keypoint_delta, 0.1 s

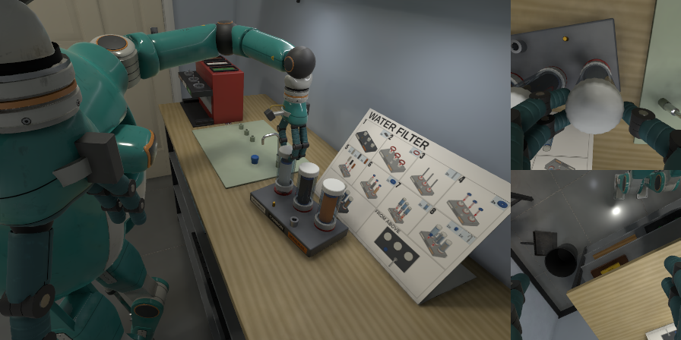R -132 221 163, 0 100 0, 4 0 100, 126, tips 0 -75 146, 12 74 147, -12 74 147. L 112 400 697, 1 100 -1, -40 1 92, 43, tips 0 30 145, 12 -31 146, -12 -29 146. Base. Camera 571, 3 56 83, 100 -5 0

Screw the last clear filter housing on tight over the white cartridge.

L500500500524500491477500510t500476491i500521494m500519494
